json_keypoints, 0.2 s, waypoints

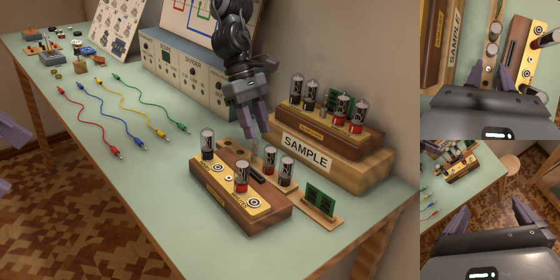R 357 -27 1132, 26 59 -76, 90 -43 -2, 94. L 289 460 965, 49 0 -87, 0 -100 0, 34. Base. Camera 776 -32 1381, -68 50 -54, 59 81 0
{"right": {"points": [325.6, -97.7, 1223.2, 305.9, -2.3, 1132.9, 408.7, -51.5, 1130.4]}, "left": {"points": [230.4, 459.7, 1069.3, 289.4, 432.9, 964.7, 289.3, 487.0, 964.8]}, "base": [0.0, 0.0, 0.000]}

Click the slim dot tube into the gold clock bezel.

{"right": {"points": [325.6, -97.9, 1223.3, 305.9, -2.5, 1132.9, 408.7, -51.7, 1130.5]}, "left": {"points": [230.0, 459.3, 1044.4, 289.0, 432.6, 939.9, 288.9, 486.7, 940.0]}}
